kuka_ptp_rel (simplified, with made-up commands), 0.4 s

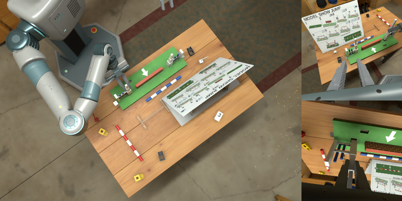R joints 93 28 -94 136 -117 109 -53, 523 -142 970, 54 -22 -82, 38 92 0, 16. L joints 81 69 -45 132 -84 82 25, 507 261 1152, 49 -41 -77, -64 -77 0, 31. Torso joints 666. Base. Camera 760 -302 2292, -7 12 -99, 85 53 1

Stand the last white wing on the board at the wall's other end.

R: PTP_REL {A1 0.18, A2 0.29, A3 -1.16, A4 0.15, A5 -0.38, A6 -1.04, A7 -0.24}
R: GRIP(1.2)
L: PTP_REL {A1 -0.21, A2 0.11, A3 -0.04, A4 0.13, A5 -0.14, A6 -0.20, A7 -0.02}
SET_torso({t1 1.6})
